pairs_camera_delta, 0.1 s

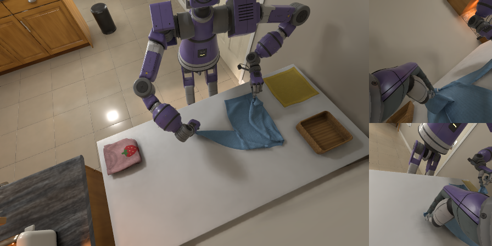R 47 49 1088, 8 47 88, 45 -81 38, 0, tips 16 40 123, 17 55 124, 7 45 63, -10 44 56. L 408 -158 1063, 9 92 39, 6 -40 92, 0, tips 14 -42 123, 17 -55 124, 7 -45 63, -10 -43 56. Base. Camera 1833, -9 -47 -88

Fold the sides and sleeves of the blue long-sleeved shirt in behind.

R: position x=+0 y=+0 z=+0 thumb thumb_x=+4 thumb_y=+33 thumb_z=-18 index index_x=+6 index_y=-31 index_z=-18 middle middle_x=+0 middle_y=+0 middle_z=+0 ring ring_x=+0 ring_y=+0 ring_z=+0 | L: position x=+10 y=-8 z=+8 rotation rx=-2.6 ry=-2.4 rz=-3.6 thumb thumb_x=+6 thumb_y=-31 thumb_z=-17 index index_x=+6 index_y=+31 index_z=-18 middle middle_x=+0 middle_y=+0 middle_z=+0 ring ring_x=+0 ring_y=+0 ring_z=+0
